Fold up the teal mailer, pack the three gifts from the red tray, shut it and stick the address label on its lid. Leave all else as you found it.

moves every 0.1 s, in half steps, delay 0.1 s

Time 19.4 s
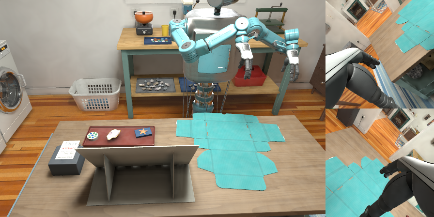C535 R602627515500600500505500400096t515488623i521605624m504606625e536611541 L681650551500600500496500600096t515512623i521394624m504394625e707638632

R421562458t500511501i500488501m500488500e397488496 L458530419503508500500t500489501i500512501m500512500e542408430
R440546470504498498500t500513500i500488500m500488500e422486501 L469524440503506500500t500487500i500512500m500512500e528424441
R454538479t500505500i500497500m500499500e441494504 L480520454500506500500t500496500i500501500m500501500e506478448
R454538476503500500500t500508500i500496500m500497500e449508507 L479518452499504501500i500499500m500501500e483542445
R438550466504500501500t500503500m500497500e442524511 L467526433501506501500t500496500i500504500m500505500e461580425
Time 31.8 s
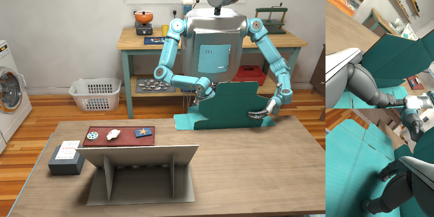C535 R579698516500600495598499479063t521511625i521588625m504591626e501656567 L615673502402511517514476596065t515493625i521415626m504412625e685653586

R458530504404484502500t487492500m500496499 L493516557479492496500i499500500m500503500
R462530508408492498500t490489500m500495499 L494524558476492496500i500498500
R476524508442496500500t496492500 L496534557470496497500
R489516503t500495500i502493501m500498499 L498536542470500499500i500498500m499504500
R494512500496500504500t505503500i503494501m500500499 L502508483500506503500
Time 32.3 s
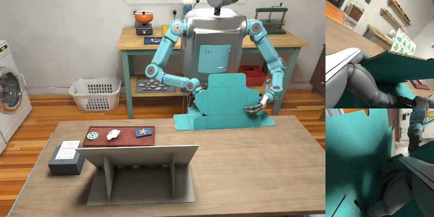C535 R571699515504573432600494499070t509506624i519593624m504588626e487662587 L614678516402517507507498600065t515493625i521415626m505412625e687660604

Rt506510500i502491501m500499499 L505476422537510505500
R496512499t506516500i502487501m500497500 L510470388554512507500
R496512499t505516500i502486501m500496500 L511486387554510507500
Rt505509500 L509500409540506505500
Rt504500500i502491500 L507508435527504504500
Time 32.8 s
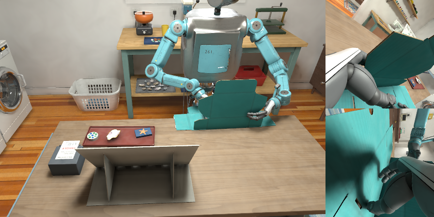C535 R571699515504571430600494499057t511515624i519590625m504585625e487663588 L616675499402508518516473595064t515493625i521414626m504415625e682654583

Rt503496500i502494500m500501500 L509514447521502504500
Rt503494500i502495500 L509514447520502502500m500499500
Rt503493500i502497500m500502500 L520514458516500498500
Rt503493501 L556508476508494488500m500498500
R494504500i502497501 L590506492505488480500
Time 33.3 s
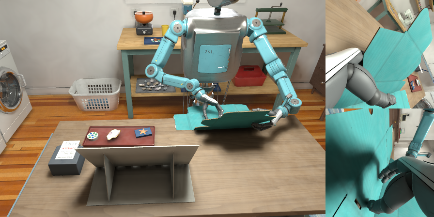C535 R571699515504571430600494499057t512515623i519588625m504585625e487663588 L619677485403501522519455587064t515493625i521414626m504415625e668645564

R496478502t504495501i502497501 L606504496502486477500e566482524
R497460497507500501500 L586500502497490475500e566482529
R500468489518500501500t501497500i501500500m500501500 L539488517488498469500e570488545
R502486483530500501500 L499482533482504464500
R504496482534500502500 L484480537478506462500
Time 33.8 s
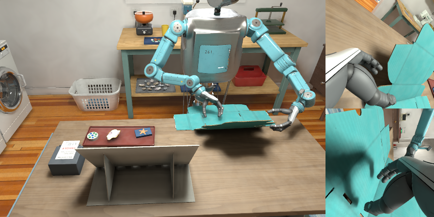C535 R570694514502576435600495498062t515509625i521586626m504586625e486660583 L639678485404523514502454589065t515493625i521414626m504413625e684641571

R502498477541500503500e524476446 L478476543473508455500
R502498472552500503500 L472468556467510444500
R503496467559500501500 L468464566463512437500
R503496467559500501500 L465472574460514437500
R505496469557500501500 L467482576460514440500
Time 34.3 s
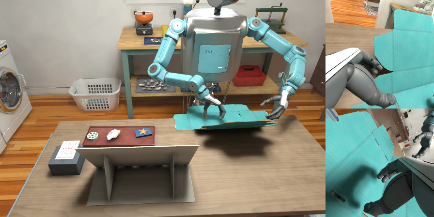C535 R571694509501596472600499497064t515507624i521586626m504586625e493652567 L634673498426567508493481598065t515493625i521414626m504413625e701630583

R504498479538500500500 L474504583458512449500
L480528591454510459500e516536565
R500500500503502500500 L481540598451510464500e511552579
L486546597453510469500e505548582
L485550594453512472500
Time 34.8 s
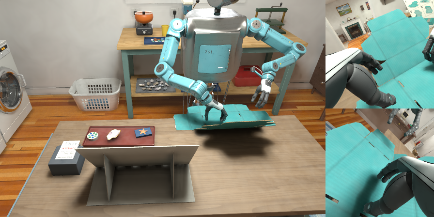C535 R572694506500600500600500497064t515507624i521586626m504586625e503648558 L629677520463590479503523597065t515493625i521414626m504413625e707634597

L471552594454508473500
L446548595455500471500
L423542590454490473500
L405536583457482476500e386618568
L415524563467484482500e397588548
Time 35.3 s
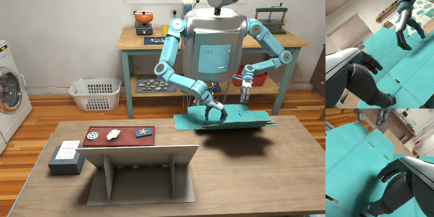C535 R572693506500600500600500496064t515507624i521586626m504586625e503648558 L619688544485581443516559579065t515493625i521414626m504413625e697653619

L454508528e444540521
L489502506497498497500e485508505
hold
hold
R499518501500498500500 L496528499500502506500
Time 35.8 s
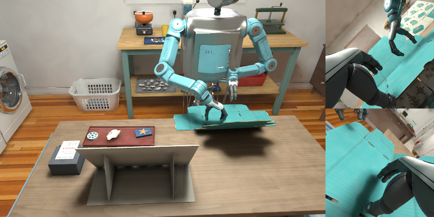C535 R572693505500600500600500496064t515507624i521586626m504586625e503648558 L608691552496573431515568571065t515493625i521414626m504413625e684665625

R501534501500496500500 L496552493502502510500
R501542501500494500500 L499548472502502507500
R501538501 L502524452503502503500
R499528501 L498480459510502504500
R496528502501498501500 L492442470520502505500e511494469
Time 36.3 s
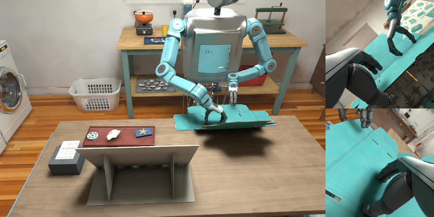C535 R573699505501600499600499499066t516505624i522586625m504586625e505649558 L607699546491573432513568572065t515493625i521414626m504413625e682666622

Ri499502500 L488432464534510516500e521484446
Rt498503500m499501501 L484440444545518529500t500497500e531472421
L484452430543522538500t501494501e536460410
Ri500502500 L489464418539522540500t501492501
Rt497503500i500503500m500502501 L499480411532514533500t502491501
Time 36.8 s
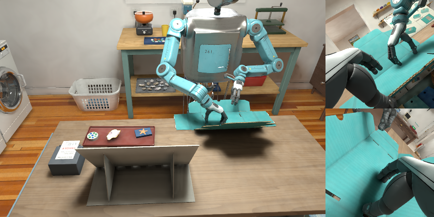C535 R573699505501600499600499500066t517505624i521586625m504586625e505649558 L603686536470586459511546588070t514499624i521414626m504413625e688660607

Rt497504500 L505496408526508522500t501491500
R496528504t497504501i501503500 L506516412522504512500t501489500
Rt496504501 L508532422517500505500t501489500
L520520467507498501500t501489500
L534498519494498500500
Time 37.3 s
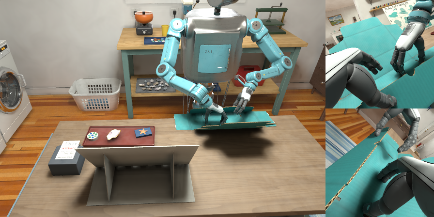C535 R573699505500600499600500500066t516506624i521587625m504586625e505649558 L603687516452586483511526596068t516496624i521414626m504413625e690652589

Rt496505500m501502501 L545488548487500499500t498492500e545484557
L545490554487498499500t497496500e547480561
L549504547497490503500t496499500e537486563
Rt495505500i500500501 L555518538507480507500t496500500e527492562
Rt495506500m501503502 L559528531516472509500t497502500e521492559
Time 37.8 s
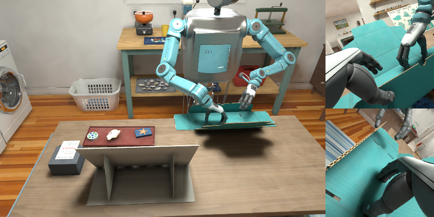C535 R573699505500600499600500499067t516506625i521588625m504586625e505649558 L614685526451584476508531595059t516487624i521414626m504413625e699648602

L559530528517470511500t498502500e518490553
Ri500499500 L557532530517470511500t499503500e517486549
L556532528517470511500t501504500
Rt494506499 L536520517513480507500
Rm501503501
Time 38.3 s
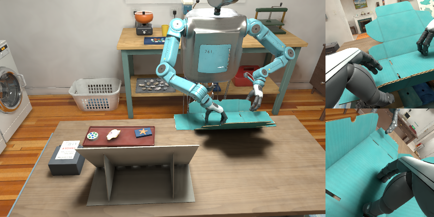C535 R573699505501600499600499499066t516506625i521588626m504587625e505649558 L629693535450583475479516596062t514491624i521414626m504413625e704645616

Ri499499499 L501502499
Rt494507500 L500502497500500500500
Ri499498499
Ri500499500
Ri501500500 Le491514516
Le477532533
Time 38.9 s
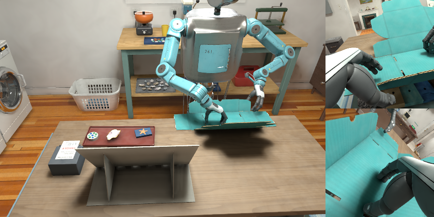C535 R573699505501600499600499499065t515506624i521586625m504587625e505649558 L631693535449583475476514596064t515492624i521414626m504413625e704645617

Rt494507500 Le469542542
Le462544543
Le454544545
Le447544544
Le443544542
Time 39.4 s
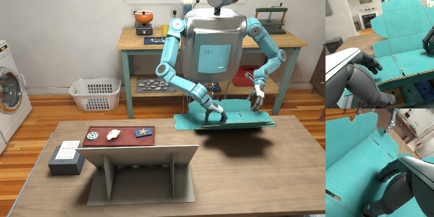C535 R573699505501600499600499499065t515506624i521586625m504587625e505649558 L631693535449583475476514596064t515492624i521414626m504413625e696655627

Le437542540
Le443534531
L501502499
hold
hold
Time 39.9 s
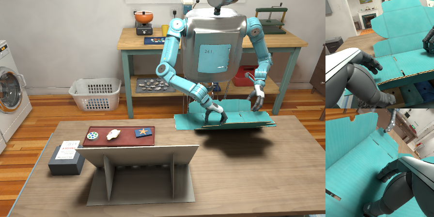C535 R572699505501600499600499499065t515507624i521586625m504587625e505649558 L631693536449583475476514596064t515492624i521414626m504413625e683664636

L500502497
Rt493507500 L500502494
L502494472503504503500
L503480439504510507500
Rt494507499 L495474421507514513500
L482476420509516514500
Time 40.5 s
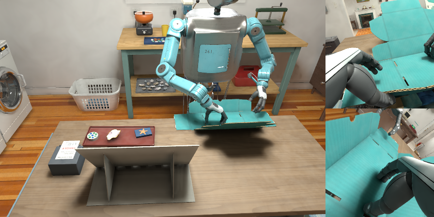C535 R573699505500600499600500499065t515507625i521586625m504587625e505649558 L631691528445581479480511597065t515493624i521414626m504413625e686663628

L460486429510522515500t501499500
L439496442512530517500
L427504467512534517500
Rt495507500 L420510488512536517500t502498500
L420518509510538512500
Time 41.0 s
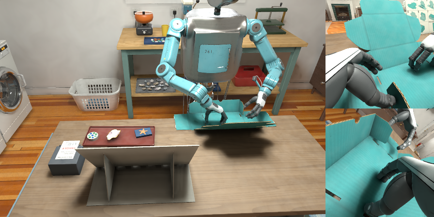C535 R573699505501600499600499499064t514507624i521586625m504587625e505649558 L616688515432573503505500600066t514494624i521414626m504413625e686660602

L426524523507534507500
L482510510501508499500
L558488486493474493500
L606482493488454489500e541496572
Rt495506500m500502502 L614488517488452486500
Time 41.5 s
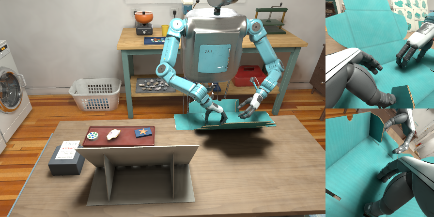C535 R572699505501600499600499499064t514507624i521586625m504587625e505649558 L614689516432573507509499600064t516492624i521414626m504413625e684660598

L602494509503466497500t500501500
Rt496506501 L586494477522482518500t499501500
L569496444539494534500
L556496426545502543500
Rt497506500 L545494427544506544500
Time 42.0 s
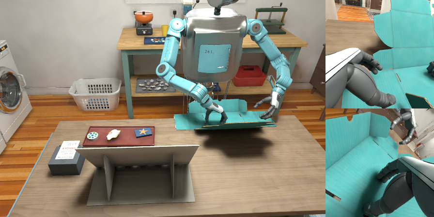C535 R573699505501600499600499499064t514507625i521586625m504586626e505649558 L637687511423564504490482598065t515493624i521414626m504413625e694655605

Rm501503501 L536492433539508543500
Rm501504501 L530502437533506535500
L515530437519502518500
Rt497505499 L490548444506500506500
R496530504 L452534466
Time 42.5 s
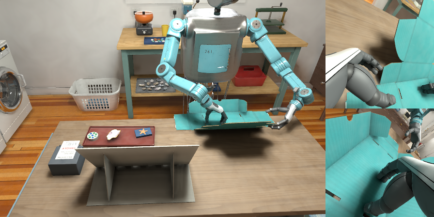C535 R573699505500600499600500499064t514507625i521586625m504587625e505649558 L643688495409535523505455589065t515493624i521414626m504413625e683650579

L433510492500498494500
Rt497505500 L454484528495496487500
L480466553490498482500
L476462563492498476500i500500499
L456466561498496473500
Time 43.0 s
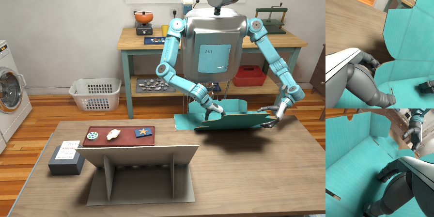C535 R573699505501600499600499499064t515507624i521586625m504587625e505649558 L632686500413545520500459591066t515493624i521412626m504413625e683653583

Rt498505500 L435474548502490472500
L422484533503482470500i501502500
L415494511508472474500
Rt498504500 L414506492509466481500
L419520478507464484500i501502501
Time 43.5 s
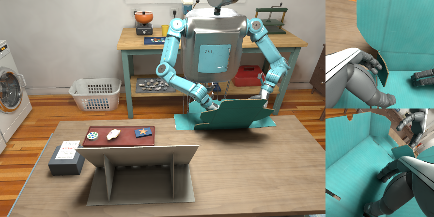C535 R573699505501600499600499499064t515507624i521586625m504587625e505649558 L614682509425566508473459587065t515493624i521413625m504413625e687653587

L433524478502470486500
L489494509494504497500
L542454540486542509500i500501500
L553430540479568508500
Rt498503501 L533420520473580499500i499499500
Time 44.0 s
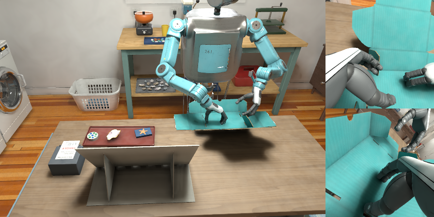C535 R573699505501600499600499500064t515507624i521586625m504587625e505649558 L610678512428569507476465591064t515493624i522415626m504413625e682656585

L519416507470584494500
L517420502467582494500
Rm500503502 L520442502460578498500
L523468502451570506500
L530506501441560518500
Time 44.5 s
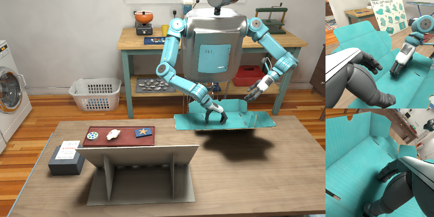C535 R573699505500600499600500500064t515507625i521586625m504587625e505649558 L616660516446579530545496589065t515493624i521414626m504413625e692642580

L534538499436552527500
L537556499434546531500
Rm500504501 L538560503433542530500
Rt499503500 L543566527428524523500
L550574555427502516500
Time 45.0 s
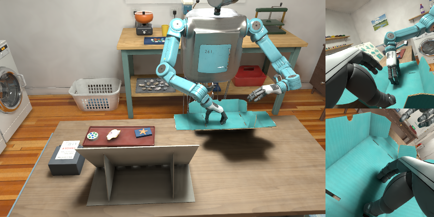C535 R573699505501600499600499500064t515507625i521586625m504586626e505649558 L625670517435576507569555547065t515493624i521414626m504413625e689652589

L550574578434480509500
Rt499503499m500504501 L546566585442468506500e484540665
L546568591445460503500
Rm500505501 L551576598442456503500
Rt499503500 L543594582451464503500
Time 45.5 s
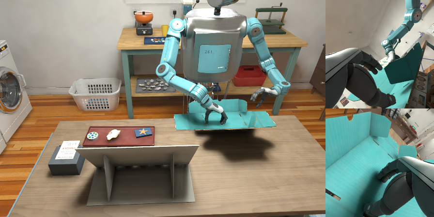C535 R573699505501600499600499500065t515507624i521586625m504587625e505649558 L638688537437559450557579522065t515493624i521414626m504413625e684665627

L527616550469476501500
L509596520486490500500
Rm500504502 L499548504
Rt499503501i499501501
hold
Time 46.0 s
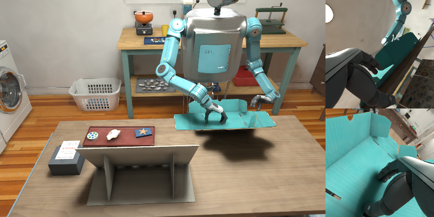C535 R573699505501600499600499500065t515507624i522586625m504587625e505649558 L644707546446546430553584513065t515493624i521414626m504413625e666671639

hold
hold
Rt499502501
L500504494
Ri500500499
Rt500502500
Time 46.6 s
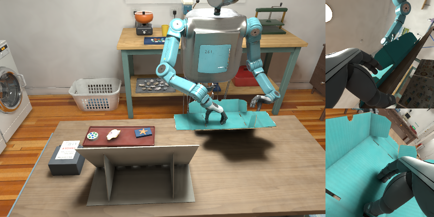C535 R573699505501600499600499500064t515507625i521587626m504587626e505649558 L644707546445546430553583514065t515493624i521414626m504413625e666671638

hold
hold
Rm500505501 L498540490500498500500e498506476
Rt500502500 L498574479
L499566446
L502536422504500498500
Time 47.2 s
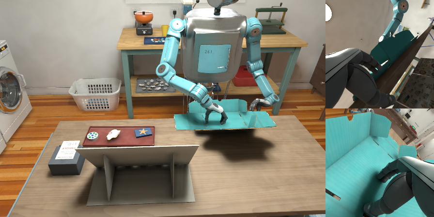C535 R573699505501600499600499500065t515507624i521587625m504587625e505649558 L644715544446546429553584514065t515493624i521414626m504413625e665673632

L506488439512506490500
L508446477522510480500
L498420493526516472500e572468549
L484410488529522467500m500499500
L467414474527530465500
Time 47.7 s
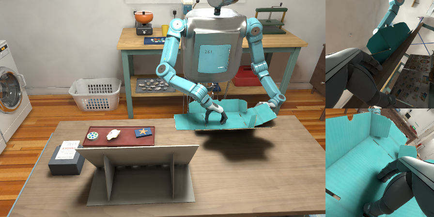C535 R573699505501600499600499500065t515507624i521587625m504587625e505649558 L644710533448561440564574520065t515493624i521414626m504414625e674670627

L454424459523538467500
L445442450519538471500
L441458449516532474500m501499499
Rt500501501 L433474461515520473500
L424488475512506470500
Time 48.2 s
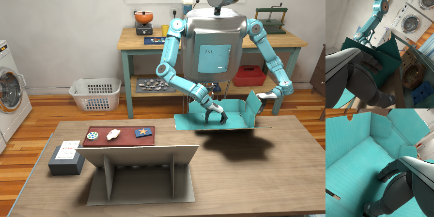C535 R573699505500600499600500500065t515507624i521587625m504587625e505649558 L632693524457585470588547508064t515493624i521414626m504414625e689660606

L462500500504498487500m500497500
Rm500506501 L537510525495498520500m499496501
Rt500501500 L574520559488490536500i500496499m499496501
L560522588485476530500i500499499e528498645
L535506597492474514500e532476641
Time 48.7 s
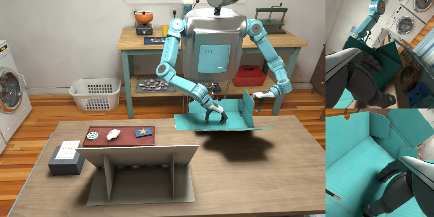C535 R573699505500600499600500500065t515507625i521587625m504586625e505649558 L631693528456585470587548509066t515493624i521414626m504412625e690659609

L522464579508488494500e556440581
Rt500501500m500506502 L508426549522506477500m501500500e579412501
L495402523533522465500m500501500e570414432
L472406506536524462500m500502500e530458396
Rt500501500 L431440495526514464500e482512386
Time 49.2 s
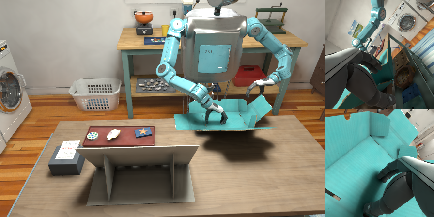C535 R573699505500600499600500500065t515507624i521587625m504587625e505649558 L636680546466591477591538516066t515493624i521413625m504412625e706643621

L392474489515506470500e443546383
L374486485506500476500e416554382
L371490485504500479500
L371494485504500479500
L391496487504498482500
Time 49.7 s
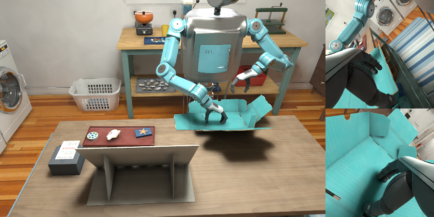C535 R573699505501600499600499500065t515507624i521587625m504587625e505649558 L610672545492599492599509514065t515493624i521413625m504413625e690652590

L440496493
Rm499506501
hold
hold
R496480504504502501500 L500502497
